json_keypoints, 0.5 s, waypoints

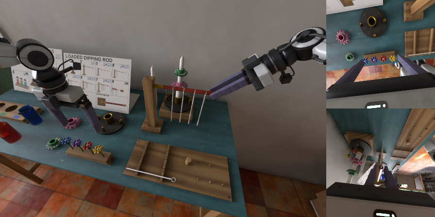R 586 -79 255, 1 71 -71, -100 1 0, 26. L 395 383 170, 0 0 -100, 0 -100 0, 128. Base. Camera 151 18 553, 71 16 -68, 22 -98 0
{"right": {"points": [585.4, -163.5, 339.7, 609.3, -78.9, 254.9, 563.6, -78.3, 255.0]}, "left": {"points": [394.9, 383.0, 290.4, 395.0, 309.0, 170.3, 394.8, 457.0, 170.4]}, "base": [0.0, 0.0, 0.000]}

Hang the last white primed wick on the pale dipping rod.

{"right": {"points": [572.7, -164.2, 361.8, 596.5, -79.5, 277.0, 550.8, -78.9, 277.0]}, "left": {"points": [394.7, 383.2, 290.3, 394.9, 309.3, 170.2, 394.7, 457.3, 170.3]}}
